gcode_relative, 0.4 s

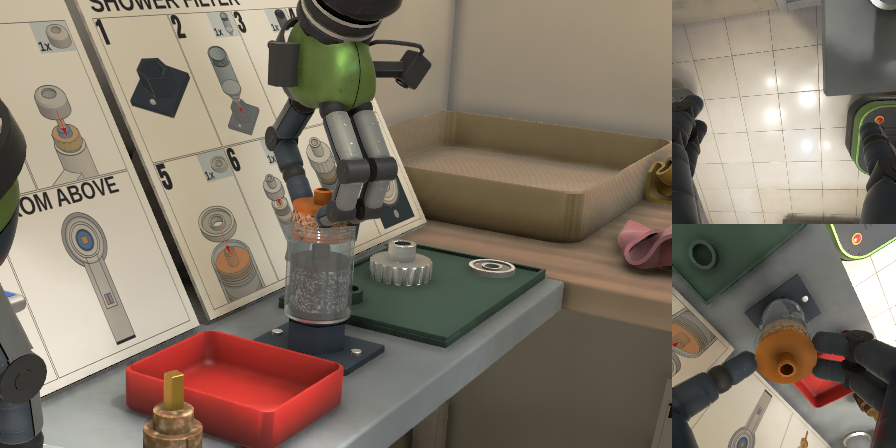R 548 91 968, -2 2 -100, -89 45 2, 40, tips 0 -28 129, 12 29 131, -12 28 131. L 426 582 976, 14 10 -99, -15 -98 -12, 126, tips 0 75 145, 12 -74 147, -12 -74 147. Base. Camera 105 791 1179, 50 -83 -25, -84 -53 5

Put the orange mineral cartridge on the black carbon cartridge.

T1 G91 G1 X0.0 Y0.0 Z0.0 A0.0 B0.0 C0.0 S46.1
T1 M100 (thumb) 0.0 -2.9 -0.6
T1 M100 (index) 0.0 2.3 -0.2
T1 M100 (middle) 0.0 3.7 0.6
